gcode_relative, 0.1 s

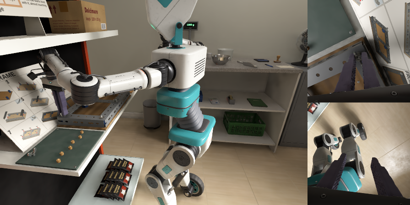R 231 -294 107, -26 14 -96, -49 -87 0, 56. L 433 465 62, 0 0 -100, 100 7 0, 14. Base. Camera -322 892 435, 47 -79 -40, -86 -51 -1

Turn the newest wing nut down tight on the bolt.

T2 G91 G1 X0.4 Y0.7 Z-0.1 A0.1 B-0.1 C-11.9 S0.2
